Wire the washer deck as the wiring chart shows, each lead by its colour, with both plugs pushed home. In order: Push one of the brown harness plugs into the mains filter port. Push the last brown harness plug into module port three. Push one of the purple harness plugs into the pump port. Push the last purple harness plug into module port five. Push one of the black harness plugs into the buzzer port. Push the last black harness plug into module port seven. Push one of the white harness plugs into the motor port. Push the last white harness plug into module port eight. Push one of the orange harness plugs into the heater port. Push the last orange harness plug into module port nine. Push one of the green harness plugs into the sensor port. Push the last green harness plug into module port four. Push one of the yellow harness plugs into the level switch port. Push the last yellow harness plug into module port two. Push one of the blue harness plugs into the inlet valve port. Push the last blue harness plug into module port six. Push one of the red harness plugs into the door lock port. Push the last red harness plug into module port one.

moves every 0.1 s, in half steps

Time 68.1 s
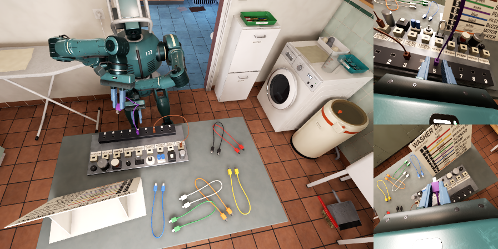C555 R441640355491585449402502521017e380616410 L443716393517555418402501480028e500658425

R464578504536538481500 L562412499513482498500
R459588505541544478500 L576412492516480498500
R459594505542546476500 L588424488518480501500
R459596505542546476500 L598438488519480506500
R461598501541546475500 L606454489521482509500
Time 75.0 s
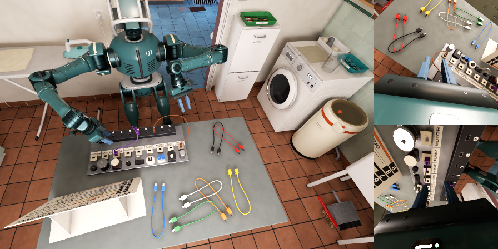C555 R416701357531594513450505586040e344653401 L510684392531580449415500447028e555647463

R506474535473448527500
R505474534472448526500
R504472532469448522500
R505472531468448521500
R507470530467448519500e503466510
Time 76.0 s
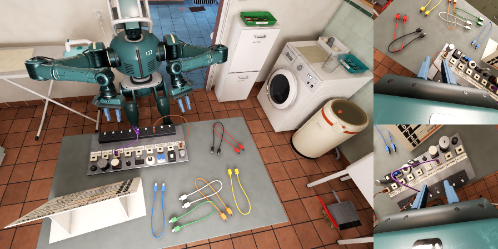C555 R422684373500593463400502505040e348637405 L510684392531580449415500447028e555647463

R511484509488482504500
hold
hold
R500500500500500500500
hold
B501502503
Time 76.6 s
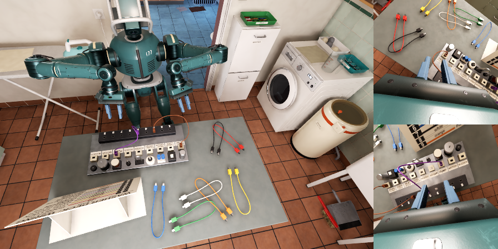C555 R423682374501591458400500497040e349636405 L510684392531580449415500447028e555647463

B505505511
B509511522
B514517533
B518523543
B521528553
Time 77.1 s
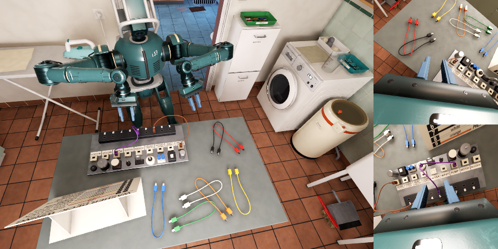C555 R439682371505591458401500489040e366636394 L524684396535580452419500441028e566647471

B524532560
B526535566
B528536570
B528537571
B528538571
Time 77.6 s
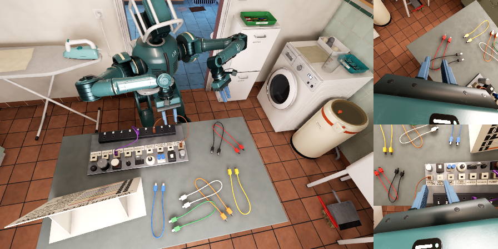C555 R491682370514591461406500466040e416636374 L567684414545580462436500423028e590647498

B527537569
B525534565
B523531559
B520527552
B517522543
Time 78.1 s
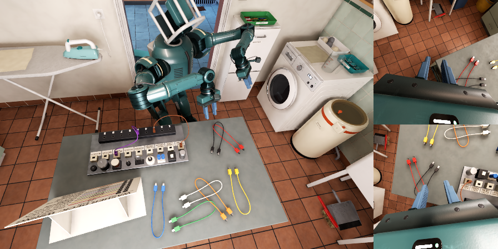C555 R546682383524591466418500443040e466636368 L608684445554581475458500409028e607647529

B513516533
B509511521
B504505510
hold
hold
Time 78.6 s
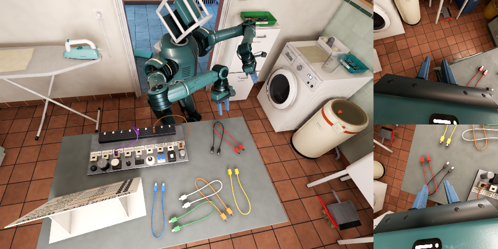C555 R559682389526591467422500437040e481636368 L617684456555581479464500407028e610647539

hold
hold
R505514494496510498500
R507534482492520496500
R512560472482534493500
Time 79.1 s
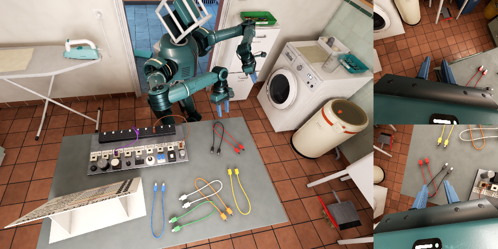C555 R560685387525589463418499443040e482637368 L617684455555580479464500407028e610647538

R516580464474544492500
R516594464467548492500
R514600468462548493500
R513602473464548494500e608540535
R515606479466550495500
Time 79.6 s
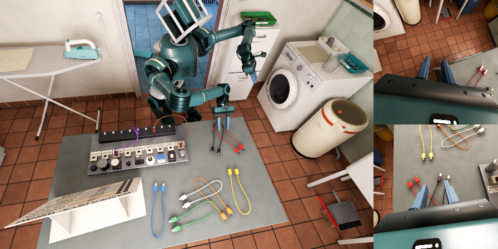C555 R564710378507572431401494484040e505644373 L617684455555580479464500407028e610647538

R515604484471552494500
R516598488475552493500
R512576493484542495500
R508550497490528497500
R503524498496514498500
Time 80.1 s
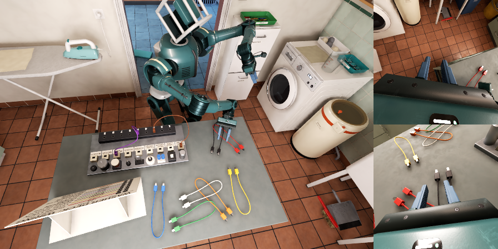C555 R568732375479558421403499525040e524663384 L617684455555580479464500407028e610647538

hold
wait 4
R499500498
hold
hold
hold
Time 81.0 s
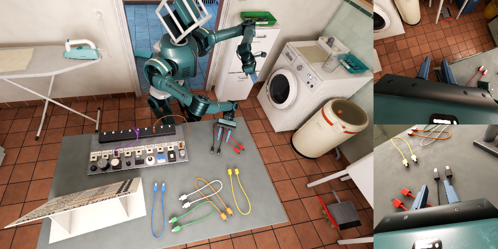C555 R568733375478558421404500527040e525664384 L617684455555580479464500407028e610647539

R493508480500500500492
R488518459500502500500
R483524450500504500500
R486522453
R490518465500502500500
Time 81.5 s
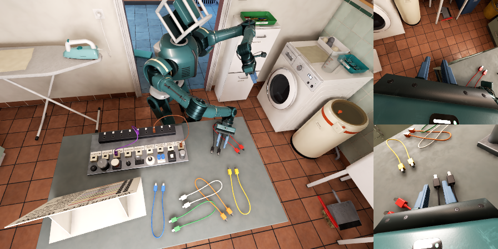C555 R565737366477557422404500528032e521666380 L617684455555580479464500407028e610647539

R493516478
R497516485
R497516490500500500497
R497516492
R498516494
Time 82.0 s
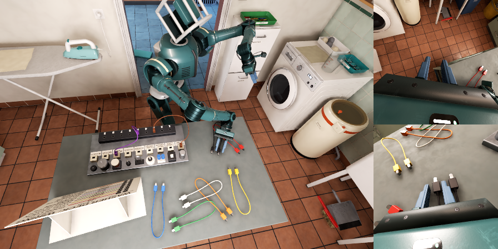C555 R563741361476557422404500529029e520668379 L617684455555580479464500407028e610647539

hold
R498514494
hold
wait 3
R498508494
R498504494503500500471
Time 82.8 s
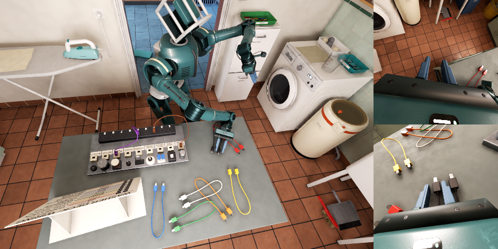C555 R563741361476557421404500529029e520668379 L617684456555580479464500407028e610647539

R498502494
hold
R496502498
hold
hold
R500490500
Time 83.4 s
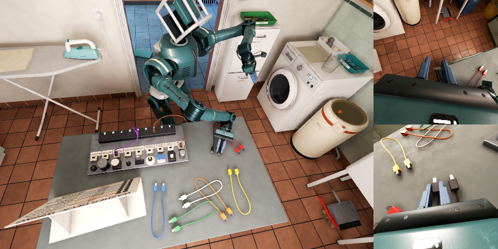C555 R563741360476558422404500529017e519668379 L617684455555580479464500407028e610647538

R500474500 L499500498500502500500
R502448499503498500500e491460494 L499496498500510503500
R502424496506496501500 L496492498500522503514
R507402492513490501500 L494486495499538506500
R508390491517486500500 L490482490498554507500
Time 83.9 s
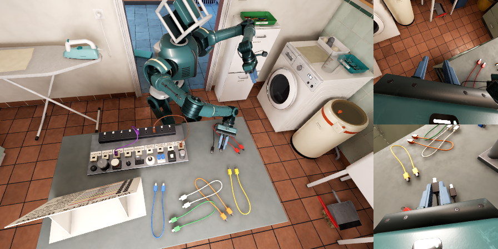C555 R564726360479562424403498525017e514657376 L616683454549582470449499414042e610648543

R510384493518482501500 L492484486495562506500
R510382497518478501500 L494492482492562506500
R511380502518472501500e445434493 L496504478489562505500
R512378503516466501500e443438497 L495516476484562505500
R514374505513460501500e442446498 L489530478478562501500
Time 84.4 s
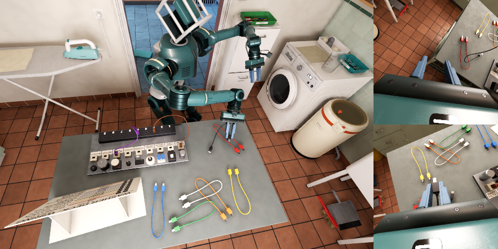C555 R566693359496574433400495501017e499639373 L614682449519580442411489456042e609657554

R514374505513456501500e442456498 L480546480474560499500
R512372499513454501500e444462499 L466562480471556494500
R511374495512452499500e448470501 L453574483469554491500
R509376489509454498500e454476501 L437584489468552486500
R507380485508456497500e468480504 L429586495467548485500
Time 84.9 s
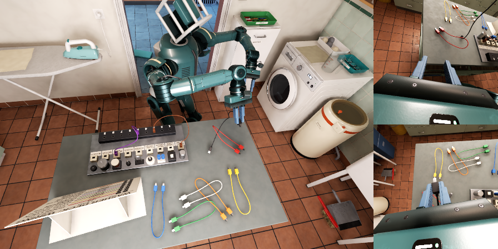C555 R569662360520580444407497463017e485629373 L606697445489563423401489505042e607671563

R505386486506468498500e485476511 L439568498473536487500
R503394490503478498500e501472519 L460546500481524491500
R502418496 L480522500491512494500
R500446497
R500474497
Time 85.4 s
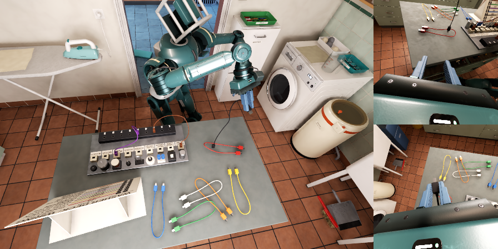C555 R570635357533582453418500443017e485623377 L594710444475550417404500529042e605678565

L500500500
R500500500
hold
hold
hold
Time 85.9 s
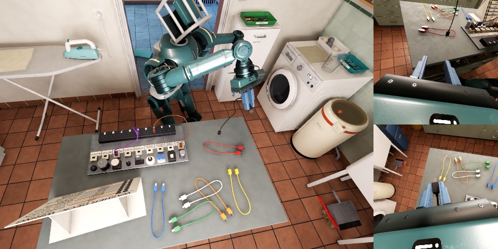C555 R569634357533582452417500444017e485623377 L594710444475550417404500529042e605678565

hold
hold
hold
hold
hold
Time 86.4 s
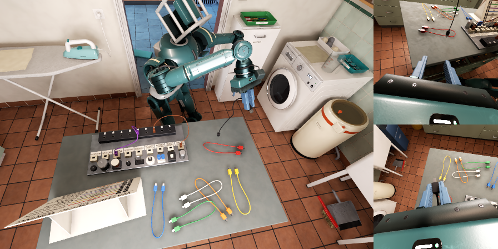C555 R569634357533582452417500444017e485623377 L594710444475550417404500529042e605678565

hold
hold
hold
hold
hold
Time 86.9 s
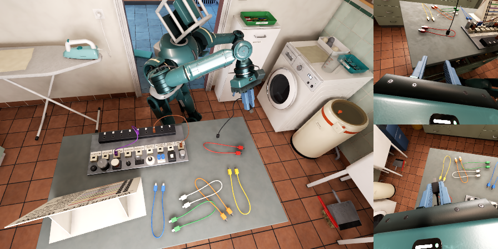C555 R569634357533582452417500444017e485623377 L594710444475550417404500529042e605678565

hold
hold
hold
hold
hold
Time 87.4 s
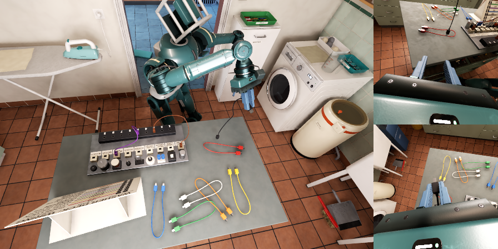C555 R569634357533582452417500444017e485623377 L594710444475550417404500529042e605678565

hold
hold
hold
hold
hold
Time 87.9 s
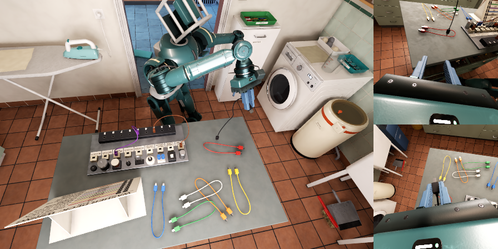C555 R569634357533582452417500444017e485623377 L594710444475550417404500529042e605678565

hold
hold
hold
hold
hold
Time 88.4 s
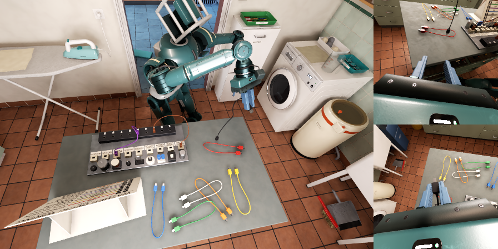C555 R569634357533582452417500444017e485623377 L594710444475550417404500529042e605678565

hold
hold
hold
hold
hold
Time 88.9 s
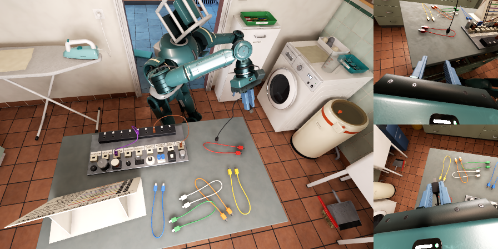C555 R569634357533582452417500444017e485623377 L594710444475550417404500529042e605678565

hold
hold
hold
hold
hold
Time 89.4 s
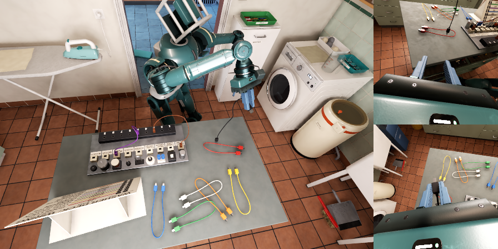C555 R569634357533582452417500444017e485623377 L594710444475550417404500529042e605678565

hold
hold
hold
hold
hold
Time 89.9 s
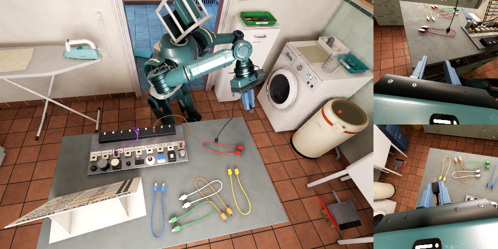C555 R569634357533582452417500444017e485623377 L594710444475550417404500529042e605678565

hold
hold
hold
hold
hold
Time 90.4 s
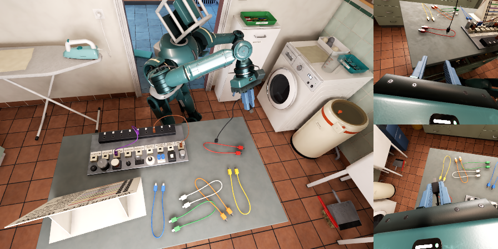C555 R569634357533582452417500444017e485623377 L594710444475550417404500529042e605678565

hold
hold
hold
hold
hold
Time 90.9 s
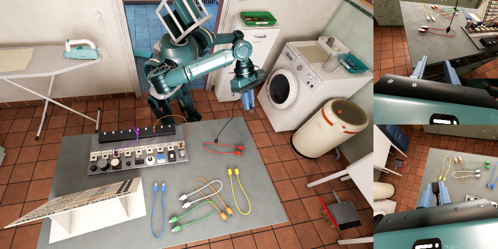C555 R569634357533582452417500444017e485623377 L594710444475550417404500529042e605678565

hold
hold
R496486505500496500500 L496502498500502500500
R494470512500492500500 L490504493500504500500
R492452523500484500500 L477508482498508501500
R492440533501472502500 L463514470500514503500
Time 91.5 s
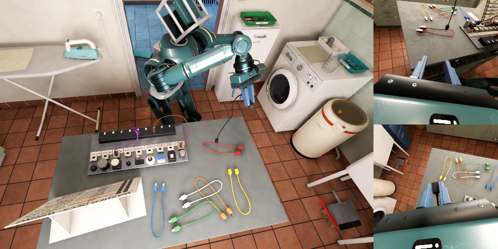C555 R568628360536582455421500438017e485621378 L592710442472550418405500532042e606679563

R498440541500456500500 L447520455501518502500
R501448549500446500500 L433526442500522500500
R501466556500438500500 L424534434500524500500e521520410
R497480564502430499500 L419538430500524500500e516522404
R490500567502428499500 L418536426500522500500
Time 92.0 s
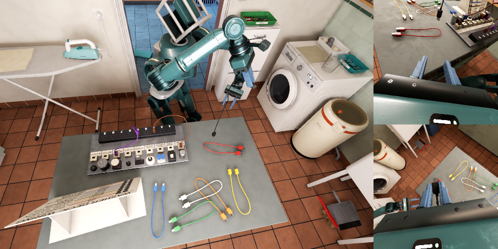C555 R568616372551582474456499410017e482620378 L576717429457550425413499549042e611685542

R485518568502430499500 L421538429502518499500
R481534566500436500500 L427534437499516498500
R478550561501444502500 L435528446499514498500
R473562552501456502500e469542471 L450520459499512498500
R472570540501468502500 L466512473500508500500
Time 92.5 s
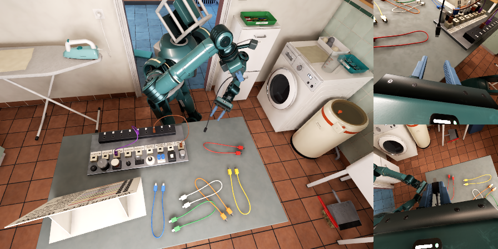C555 R563626390557582509516499401017e476630371 L555726411445550433423500563042e609692519

R478572528501482502500 L481506484
R486566515501492502500 L492504493
R495548506
R497532502
R498516501
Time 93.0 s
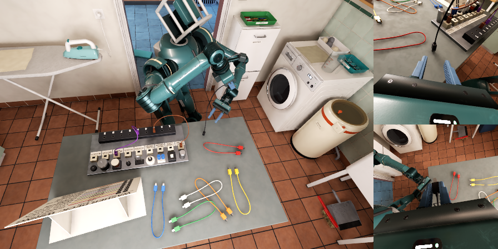C555 R560641394555582514525500403017e471638366 L552727409444550434424500564042e608693516

hold
hold
hold
hold
hold
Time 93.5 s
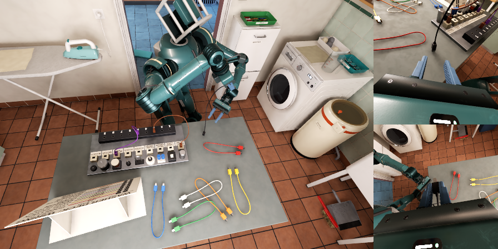C555 R560642394555582514525500403017e471639366 L552727409444550434423500564042e608693516

R508494507 L502500499500496500500
R518486514 L504500499500492500500
R520482517 L504500499500488500500
R517484517 L506500501500488500500
R510490510
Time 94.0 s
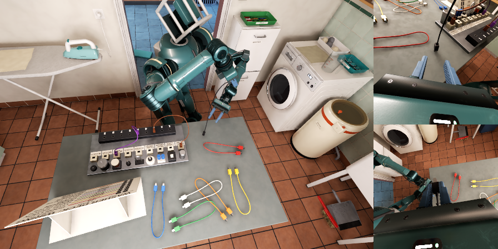C555 R563639397555582514525500403017e475636368 L553727409449550430419500559042e609691517

hold
hold
hold
hold
hold
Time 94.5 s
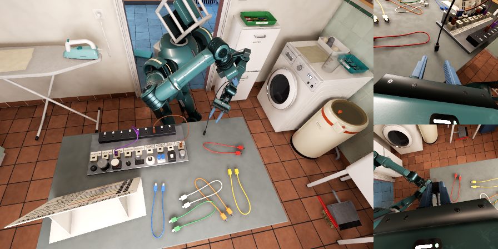C555 R564638398555582514525500403017e476635368 L553727409450550429419500558042e609690517

hold
hold
hold
hold
hold
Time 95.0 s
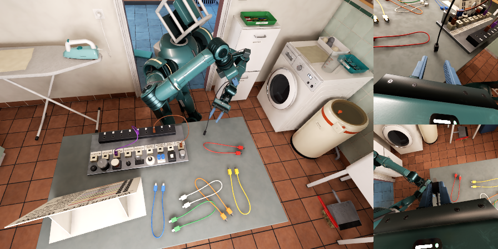C555 R564638398555582514525500403017e476635368 L553727409450550430419500558042e609690517

L491504487503498498500
L479506471508496497500
L465510452511496495500e487480428
L457514442514494495500e477482415
L463520446511496495500
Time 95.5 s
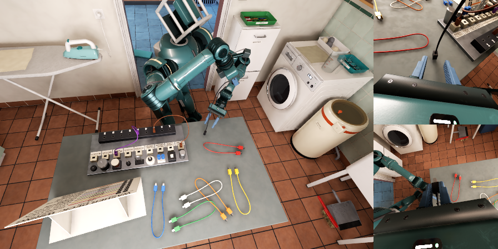C555 R564638398555582514525500403017e476635368 L545730398454558433416498555042e606687504

L472524458508498497500
L478526469
L483524473
L487520479
L491514487
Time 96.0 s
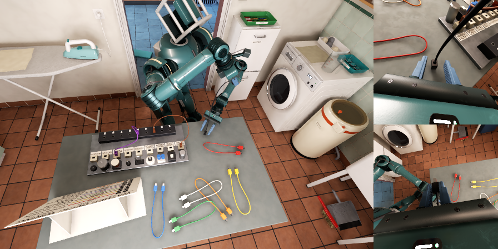C555 R564638398555582514525500403017e476635368 L541736391455560434416497554042e601690493

hold
L499502498
hold
hold
L506500501
L511500502
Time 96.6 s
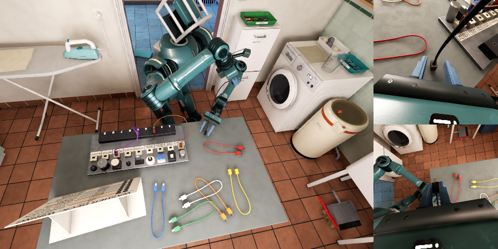C555 R564638398555582514525500403017e476635368 L540737390455560434416497555042e600691493

hold
L503500500
hold
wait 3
L498500501
hold
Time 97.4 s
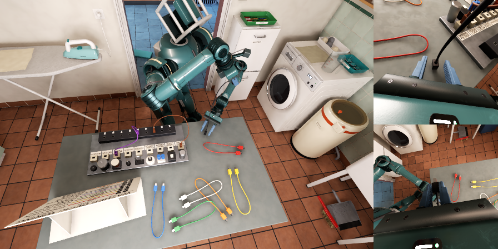C555 R564638398555582514525500403017e476635368 L541737391455560434416497554042e600691493

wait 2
L500500500500500500460
L500500500500500500460
L500500500500500500460
L500500500500500500467
hold
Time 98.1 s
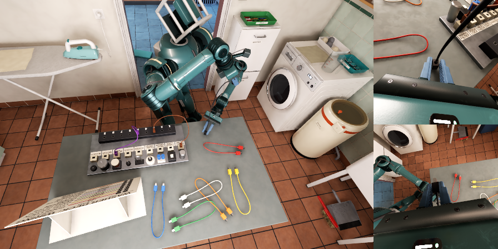C555 R564638398555582514525500403017e476635368 L541737391455560434416497554015e600691493

hold
hold
hold
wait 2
R502484499500502497500 L500484500
R500466497502508496500 L500464500
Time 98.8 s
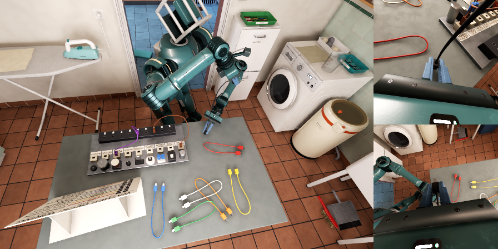C555 R564636398556581514524500403017e476635368 L541734391455560434416497554013e601690493

R502442496501514494500 L500438500
R502424493500516493500e505460524 L499420498
R502414493501518492500e506454528 L502410499
R501412492501520492500 L500408500
R504414492500520490500 L500408500e507446500
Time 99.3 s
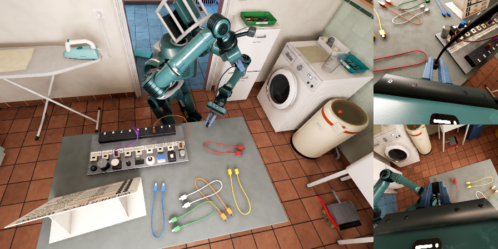C555 R564615396563577505508500400017e478625374 L541713391455560434416497555013e603679493

R504414492498520491500 L499410498e504442495
R501414492498520491500 L499410498e502448496
R501418492500518493500 L500414500
R502434493500514493500 L500430500
R502458496499510496500 L500454500
